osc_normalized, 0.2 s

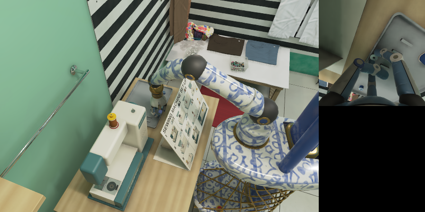R 503 -183 23, -10 3 -99, 96 -26 -10, 27, tips 0 28 102, 14 7 147, -18 10 148. Base. Camera 391 650 1102, 9 -63 -77, -99 -13 -1

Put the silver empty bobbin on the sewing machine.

[0.000, 0.000, 0.000, 0.000, 0.000, 0.000, 0.85, 0.000, 0.007, 0.006, -0.017, -0.004, -0.003, 0.001, -0.006, 0.001, 0.000, 0.000, 0.000]
